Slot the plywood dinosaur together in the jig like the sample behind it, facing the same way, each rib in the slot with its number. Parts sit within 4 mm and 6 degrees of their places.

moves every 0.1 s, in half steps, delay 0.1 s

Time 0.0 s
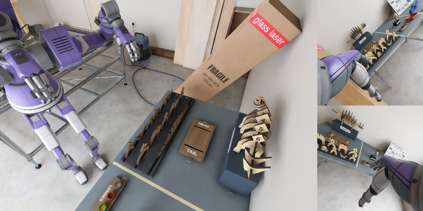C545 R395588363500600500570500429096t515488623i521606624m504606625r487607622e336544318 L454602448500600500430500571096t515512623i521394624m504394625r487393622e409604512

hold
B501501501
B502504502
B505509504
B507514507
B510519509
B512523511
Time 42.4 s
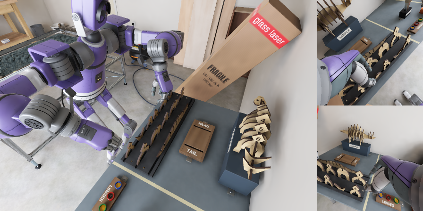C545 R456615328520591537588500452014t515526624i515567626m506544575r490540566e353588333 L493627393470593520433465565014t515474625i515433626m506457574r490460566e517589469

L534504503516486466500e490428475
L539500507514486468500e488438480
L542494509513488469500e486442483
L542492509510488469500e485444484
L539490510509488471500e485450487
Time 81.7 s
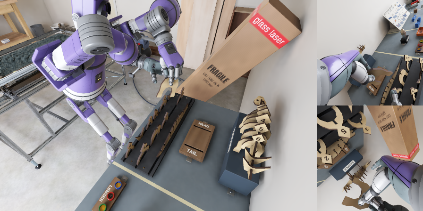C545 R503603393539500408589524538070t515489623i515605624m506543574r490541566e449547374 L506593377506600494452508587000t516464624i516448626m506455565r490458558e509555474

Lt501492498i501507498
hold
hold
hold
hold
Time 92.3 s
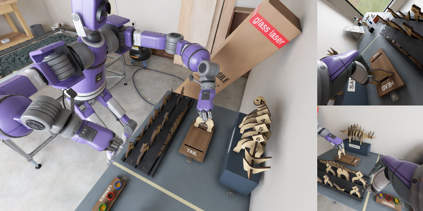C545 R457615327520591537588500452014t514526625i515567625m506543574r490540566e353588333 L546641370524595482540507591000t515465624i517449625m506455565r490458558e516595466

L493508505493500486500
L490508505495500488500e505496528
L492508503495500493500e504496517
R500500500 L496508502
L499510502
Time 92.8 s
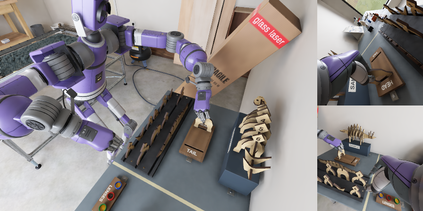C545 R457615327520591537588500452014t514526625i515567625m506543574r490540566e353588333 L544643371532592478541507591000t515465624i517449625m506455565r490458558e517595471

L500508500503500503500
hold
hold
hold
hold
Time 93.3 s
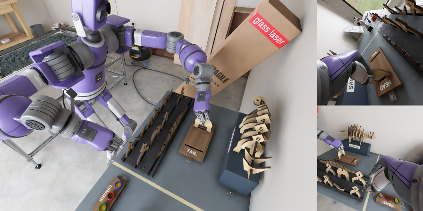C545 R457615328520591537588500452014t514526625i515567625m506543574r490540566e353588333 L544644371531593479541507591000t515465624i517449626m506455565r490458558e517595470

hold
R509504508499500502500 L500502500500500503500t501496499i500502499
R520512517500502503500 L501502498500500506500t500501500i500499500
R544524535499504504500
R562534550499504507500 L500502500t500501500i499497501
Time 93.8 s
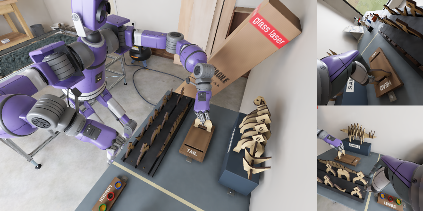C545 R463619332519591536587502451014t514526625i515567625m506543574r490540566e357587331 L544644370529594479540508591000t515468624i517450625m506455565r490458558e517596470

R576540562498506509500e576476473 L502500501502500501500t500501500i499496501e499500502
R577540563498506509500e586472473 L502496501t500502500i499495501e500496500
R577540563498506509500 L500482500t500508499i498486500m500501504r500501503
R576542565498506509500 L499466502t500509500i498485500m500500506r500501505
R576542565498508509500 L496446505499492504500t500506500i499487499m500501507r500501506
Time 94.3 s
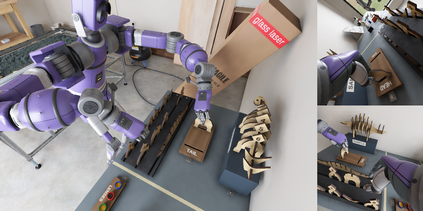C545 R480628347513593534584508447014t515526625i515567625m506543574r490540566e379581325 L544641371528594480540507591012t515474624i515439626m507456568r490459560e517594470

R570538560499506507500 L491438511497482510500t501501500i500494499m500500505r500501505
R552528544499504504500 L481452516493474515500t500498500
R532516527499504502500e550490503 L475474520493468518500m500500502e506474542
R514506512499502502500 L474490525494466519500r500500501e504474545
L474490525493466520500t500499500
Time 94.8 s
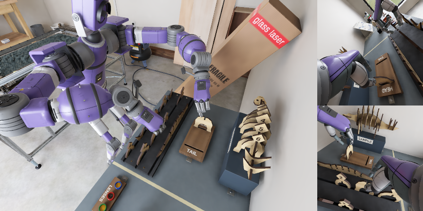C545 R492634357510594533582511444014t515526625i515567625m506543574r490540566e397579325 L540631375521596481517515597015t515474624i515433625m507456574r490460565e518587478

L474492525493466520500
L475492523493466520500
L480494517494474516500
L487496512495482512500
L493498505499490507500
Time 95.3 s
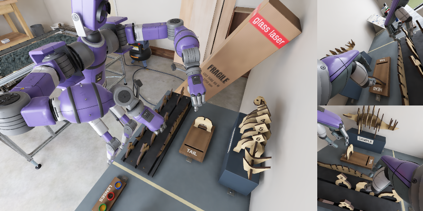C545 R492634357510594533582511444014t515526625i515567625m506543574r490540566e397579325 L534629380512597480490521597014t515474624i515433625m507456574r490460566e518584487

L499500502
L500500500
hold
hold
hold
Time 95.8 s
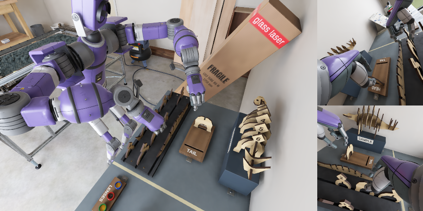C545 R492634357510594533582511444014t515526625i515567625m506543574r490540566e397579325 L534629380511598481488521597014t515474624i515433625m507456574r490460566e518584487

hold
R497526500t500507500i500495500 L497500503499494502500
R495550503 L494498508498488506500
R493550505i500495500 L486496514495478512500
R497530503t500506500i500495500 L477492520494472516500e498490524
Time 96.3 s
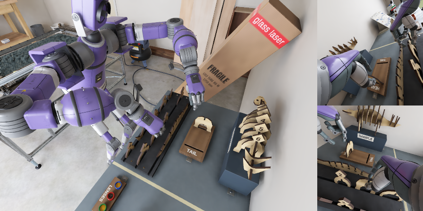C545 R491642357510594533582511444006t515532625i515563625m506543574r490540566e397582325 L532629382508598480479522595014t515474624i515433625m507456574r490460566e518583489

R499514502t500505500i500495500 L474492525493466520500
Rt501505500i501495500 L475490526493464520500
Rt501501500i501494500 L475492526493464520500
Rt500500499i500495500 L472492526493464520500
Ri501494500 L472494526495464522500
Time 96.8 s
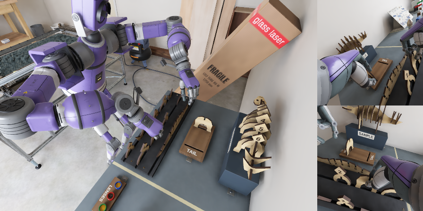C545 R491643357510594533582511444000t515535625i516555626m506543574r490540566e397583325 L525626388499597475448521583014t515474624i515433625m507456574r490460566e517583496

R499500502498500499500t500506499i500497499 L474494525495466522500
R495500503497500492500t501509498i501495498m500500498r500500498 L475492526493466520500
R489496507492500485500m500500497r500500497 L472492526493464520500e497496516
R490482505493500486500t501506498m500500497 L472492526493464520500
R496462502497502495500t500505499m500500497r500500497 L472492526496464520500
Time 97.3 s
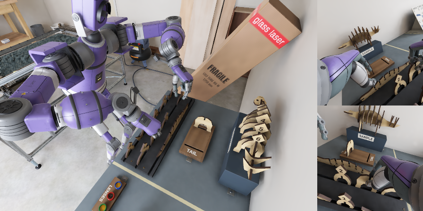C545 R490642358517594529583502444000t515538624i516555626m506543571r490540563e394584324 L518624395491594467422514561014t515474624i515433625m507456574r490460566e516584500

R505430497500508500500m500500497r500501498 L475492526495464522500
R513408498499516502500r500501498 L475494526493466520500
R524414494499526502500e528452508 L480496520494474516500
R531442492499534502500 L487498512498482509500
R536472489499540502500 L496498505499492504500
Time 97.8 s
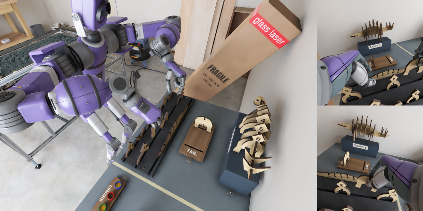C545 R494624357522594525572502430000t515537625i516555626m506543568r490541561e398575326 L512623400487591460408504538014t515474624i515433625m507456574r490460566e516584502

R539492488497542500500
R539500488496540502500
R538500490497540503500
R538500490499540502500
R538500490497542500500
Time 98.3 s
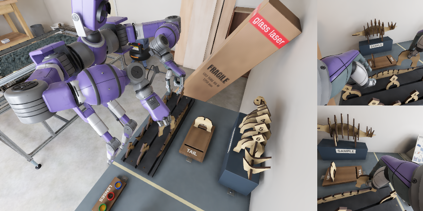C545 R504623353527595515542502409000t515537625i516555626m506543568r490541561e415572330 L512623400487590459407503537014t515474624i515433625m507456574r490460566e516584502

R539500488496542502500
R540500490496540502500e567486536
R539500491496540502500
R538500490497542500500
R538500490499540502500
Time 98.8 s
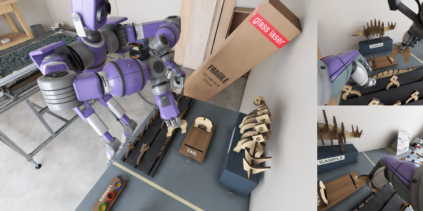C545 R514623350529596502507500400000t515537625i516555626m506543568r490541561e432570340 L512623400487590459407503537014t515474624i515433625m507456574r490460566e516584502

R539500488499540502500
R540500490496540502500
R539500491496540502500
R540500490497540500500t502505498
R539502488497540500500
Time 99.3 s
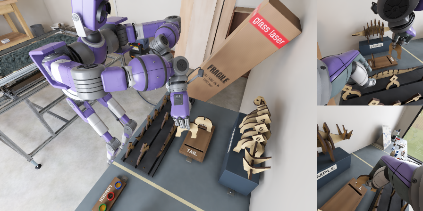C545 R524623347526596490471498404000t515538625i516555626m506543568r490541561e447572353 L512623400487590459407503537014t515474624i515433625m507456574r490460566e516584502

R539518488497540500500
R538536490497540500500
R528556492497530500500t501506499
R518566494497520500500i501494498r500500499e534564553
R507556495m500501499 L498500499
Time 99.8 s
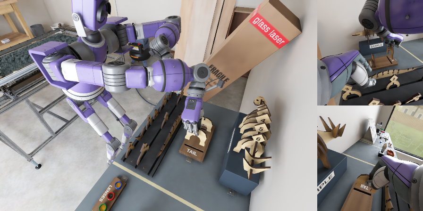C545 R531633345521596482445496417000t516538625i516555626m506543568r490541561e461584370 L512623400487590459407503537014t515474624i515433625m507456574r490460566e516584502

R501538498500504500500t501507498
R500516497t500505498i500495498
hold
hold
Rt501505499m500499501
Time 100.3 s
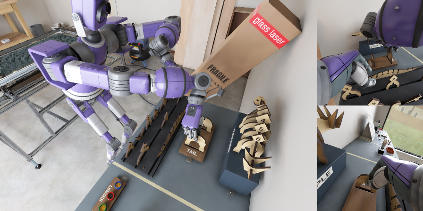C545 R532638344521596481443496418000t515537624i516555626m506544567r490541560e461587372 L512623400487590459407503538014t515474624i515433625m507456574r490460566e516584502

hold
hold
hold
hold
hold
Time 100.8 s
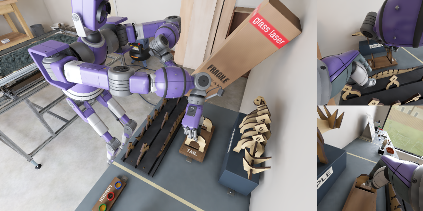C545 R532638344521596481443496418000t515537625i516555626m506543568r490541560e461587372 L512623400487590459407503538014t515474624i515433625m507456574r490460566e516584502

hold
hold
R500506500503496500500
R498510499507492501500
R500512497
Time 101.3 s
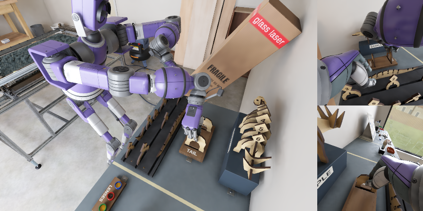C545 R532639344521596484446498416000t515537625i516555626m506543568r490541560e461587370 L512623400487590459407503538014t515474624i515433625m507456574r490460566e516584502

R500508497503496500500
R503504500500498500500
R504502498
R503504500498500496500
R496506502497500492500
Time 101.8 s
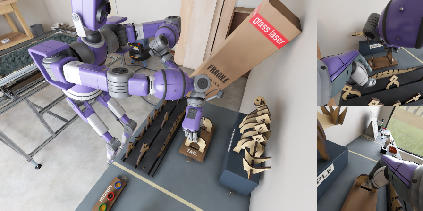C545 R532641344522596485447499415000t515537625i516555626m506543568r490541560e460588369 L512623400487590459407503537014t515474624i515433625m507456574r490460566e516584502

R490506502493500489500
R489506504493500489500
R493508505497500492500
R497510503
R500510500
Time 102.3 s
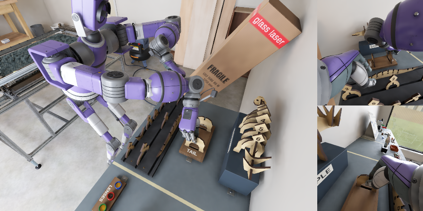C545 R531642345529594481447500415000t515537625i516555626m506543568r490541560e457588363 L512623400487590459407503538014t515474624i515433625m507456574r490460566e516584502

R500508500500500503500
hold
hold
hold
hold
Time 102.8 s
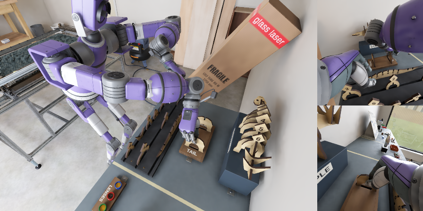C545 R531643344528594481447499415000t516537625i516554625m506543568r490541560e457588364 L512623400487590459407503537014t515474624i515433625m507456574r490460566e516584502

hold
hold
R500502500498500499500t500503499i501498499
R500502500498500496500t499500500i500500501
R500502500498500496500t500499500i500501500
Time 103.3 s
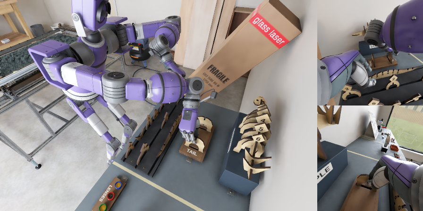C545 R531643345530593481447499415000t515537625i516556627m506543568r490541560e457588363 L512623400487590459407503538014t515474624i515433625m507456574r490460566e516584502

Rt500498500i500501499
R500498500t501497500i500502499
R500494500t500497500i499503500 L501502498
R500482500t500492500i499509500m500500502r500499502 L502506491
R498466499t499492500i499510500r500499504 L503512479
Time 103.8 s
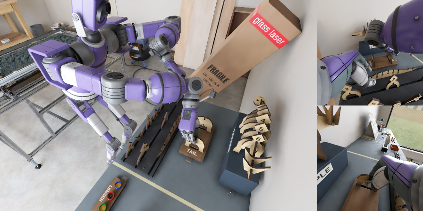C545 R531641345530593480447499415006t516531625i516561625m506543569r490541561e457588363 L512623399487590459407503538014t515474624i515433625m507456574r490460566e516584501

R491436498500494500500m500500502r500499505 L505526454e509506455
R483414496501486498500m500500502 L509538431
R465420491504476498500m500500502r500500502 L508546417
R450446491504468498500m500500502e429466423 L508548417
R441472492505462497500m500500502r500500501 L508552428
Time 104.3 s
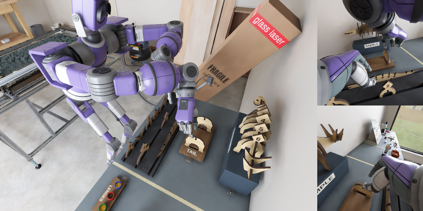C545 R524625344534593487461501408014t515526625i515567625m507543572r490540565e447577351 L514632383486590460407503538014t515474624i515433625m507456574r490460566e518589485

R440490491505460497500m500500502 L507548446
R440500491505460497500 L505538470
R443500493504462498500 L502522488
R454500495504470498500 L500510500
R469500497503480500500
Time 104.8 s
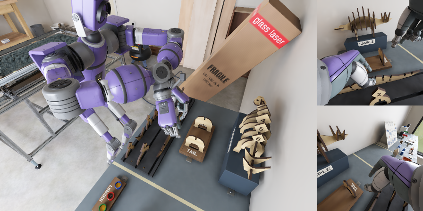C545 R509624342539592503494505400014t515526625i515567625m507543574r490540566e426576335 L515640375487590459407503538014t515474624i515433625m507456574r490460566e518594478

R486500498503490500500 L502502501
hold
R500502500
R500502500
hold
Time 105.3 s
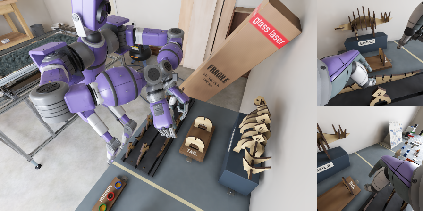C545 R508624342539592505497506400014t515526625i515567625m507543574r490540566e423576333 L515641375487590459407503537014t515474624i515433625m507456574r490460566e518594478

hold
hold
hold
R493500499500494500500 L500520500t500496500i500504500e500504497
R483500499501486498500 L500540500e498514496
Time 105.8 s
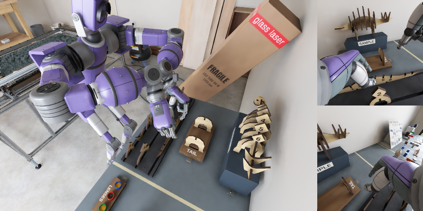C545 R508624342538592505498506400014t515526625i515567625m507543574r490540566e422577333 L515642375487590459407503537013t515473624i515433625m507456574r490460566e518594478

R465500494503476497500 L500542500502500501500t500496500i500504500
R450498491504466498500 L498526499t500496500i500505500
R441502489504460498500 Li500505500
R438500489505458497500 Lt500496500i500505500
R440500491505460497500 Lt500496500i501505500
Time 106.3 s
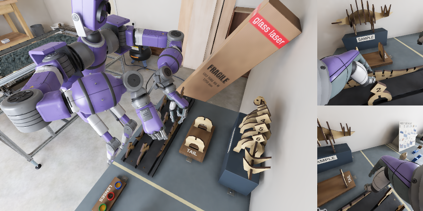C545 R496624341537591519527509404014t515526625i515567625m507543574r490540566e402579326 L515648375486591460407502538004t515467624i516441626m507456574r490460566e518597477

R440500491505460497500 L502500501t500496500i501505500
R440500491505460497500 Lt500496500i501505500
R440500491505460497500 Lt500496500i501505500
R440500491505460497500 Lt500499500i500502500
R441502492505460497500 Lt500495498i500506497m500500499r500500499
